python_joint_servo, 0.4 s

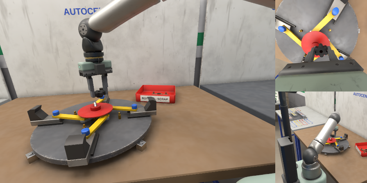R joints -21 55 43 70 -37 69 -151, 509 442 133, 0 0 -100, 57 -82 0, 42. Torso joints 554. Camera -4 332 287, 95 -8 -30, -9 -99 -5
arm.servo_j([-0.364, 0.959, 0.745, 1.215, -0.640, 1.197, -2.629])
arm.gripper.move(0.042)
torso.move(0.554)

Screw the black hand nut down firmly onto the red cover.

arm.servo_j([-0.387, 0.972, 0.778, 1.232, -0.676, 1.194, -2.653])
arm.gripper.move(0.032)
